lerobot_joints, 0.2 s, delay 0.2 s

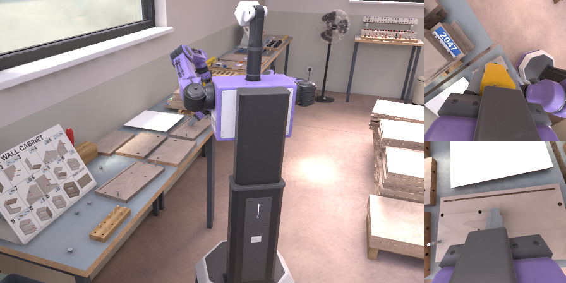R joints 89 -10 58 61 -79 -23 20, 557 219 836, 33 60 -73, 88 -47 0, 0. L joints 118 11 38 57 -5 -75 -31, 652 104 1001, 8 -26 -96, -95 -30 0, 46. Torso joints 740. Base. Camera -1470 414 1663, 90 -14 -42, -15 -99 1
{"right_j1.pos": 89.3, "right_j2.pos": -10.3, "right_j3.pos": 57.9, "right_j4.pos": 60.9, "right_j5.pos": -79.4, "right_j6.pos": -22.5, "right_j7.pos": 20.4, "right_grip.pos": 0, "left_j1.pos": 118.4, "left_j2.pos": 10.5, "left_j3.pos": 38.0, "left_j4.pos": 57.0, "left_j5.pos": -5.3, "left_j6.pos": -74.8, "left_j7.pos": -31.4, "left_grip.pos": 49, "t1.pos": 740.0, "forward.pos": 0.0, "left.pos": 0.0, "turn_left.pos": 0.0}

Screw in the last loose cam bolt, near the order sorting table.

{"right_j1.pos": 87.3, "right_j2.pos": -10.9, "right_j3.pos": 58.6, "right_j4.pos": 58.6, "right_j5.pos": -77.7, "right_j6.pos": -24.1, "right_j7.pos": 17.6, "right_grip.pos": 0, "left_j1.pos": 117.2, "left_j2.pos": 10.2, "left_j3.pos": 38.1, "left_j4.pos": 55.4, "left_j5.pos": -5.1, "left_j6.pos": -75.6, "left_j7.pos": -31.8, "left_grip.pos": 39, "t1.pos": 739.0, "forward.pos": 0.0, "left.pos": 0.0, "turn_left.pos": 0.0}
